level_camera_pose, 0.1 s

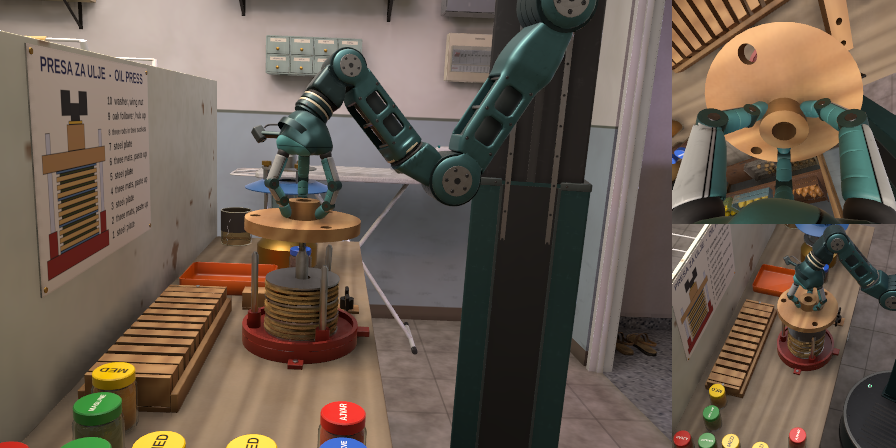R -50 167 958, -1 100 0, 83 1 55, 44, tips 0 -29 151, 26 15 152, -27 16 152. Base. Camera 374, 1 20 98, 100 -4 0
R488542489499600500583501555044t500500500i500500500m500500500 B500500500

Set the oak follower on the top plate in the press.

R488545490501600500584500555029t500532482i460479474m540477473
